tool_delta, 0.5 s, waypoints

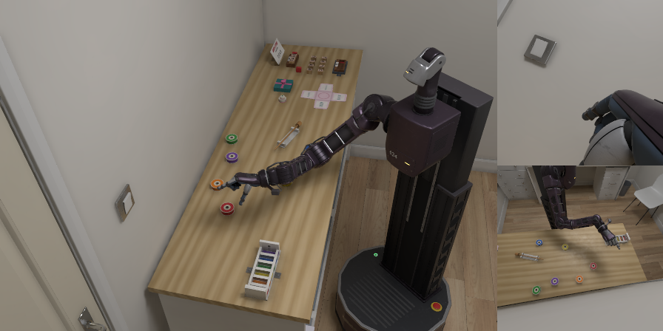R -147 1230 1226, -70 67 -26, -71 -68 16, 60, tips 13 -11 103, 13 88 104, 5 36 63, -8 33 56, -18 33 50. Base. Camera 2271, -4 67 74, 100 7 0

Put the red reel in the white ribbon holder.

R500420570535467436501t500500500i500501500m500500500r500500499l500499501 B500500500
